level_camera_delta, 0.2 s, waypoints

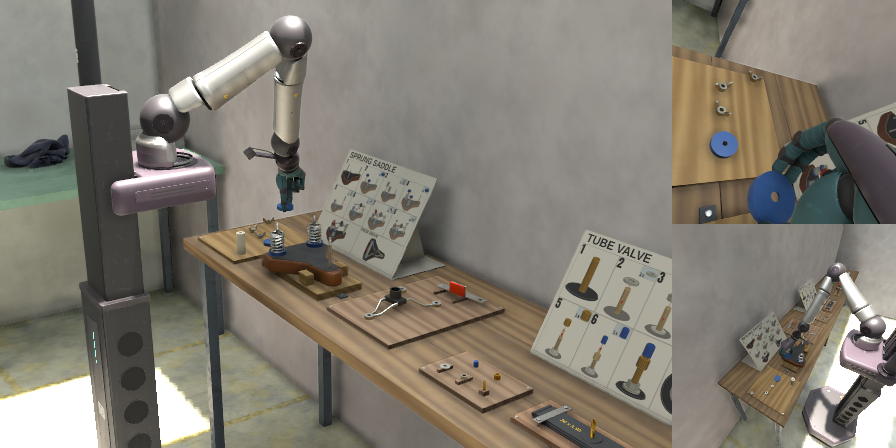R -148 707 2286, 0 100 2, 4 -2 100, 42, tips 15 13 125, 24 70 125, 6 69 125, -10 41 59, -21 40 53. Base. Camera 867, 0 32 95, 100 1 0

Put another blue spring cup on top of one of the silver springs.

R555487470500501500485t500507499i499496499m500497499r500500500l500500500 B500500500
